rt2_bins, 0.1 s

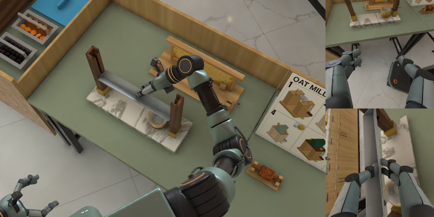R 540 -297 165, 25 70 -67, 36 -71 -60, 0, tips 0 -8 145, 12 7 147, -12 8 146. L 363 138 196, 24 -75 -62, -96 -27 -4, 86, tips 0 52 145, 12 -51 147, -12 -50 147. Base. Camera -10 -87 1365, 35 -19 -92, -48 -88 0

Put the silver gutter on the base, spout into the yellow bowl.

0 128 128 125 128 128 128 254 128 128 128 128 128 128 128 128 128 128 128 128 128 128 128 81 128 128 128 128 128 128 128 128 128 128 128 128
